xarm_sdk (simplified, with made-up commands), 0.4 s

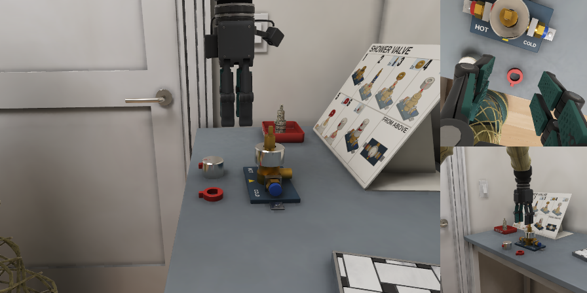R 667 -412 159, 1 0 -100, -39 -92 0, 56. Base. Camera 428 -877 278, 39 86 -33, 91 -41 -1
arm.set_servo_cartesian([667.1, -411.7, 159.2, -179.8, -0.6, -22.9])
arm.set_gripper_position(422)
base.move(0.0, 0.0, 0.0)

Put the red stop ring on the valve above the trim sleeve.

arm.set_servo_cartesian([623.4, -411.1, 81.5, -179.9, 0.0, -22.9])
arm.set_gripper_position(423)
base.move(0.2, 0.0, 0.0)
